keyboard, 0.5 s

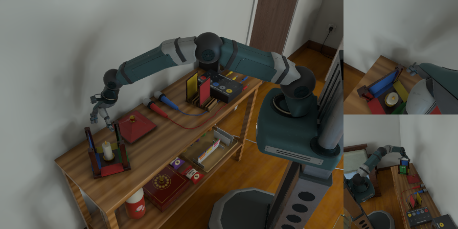R -289 836 824, 4 88 -48, -63 39 67, 96, tips 14 -36 107, 21 130 108, 4 130 109. Camera 1052, -1 68 73, 100 1 0

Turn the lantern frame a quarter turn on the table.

> f53 thumb 3 0 -1
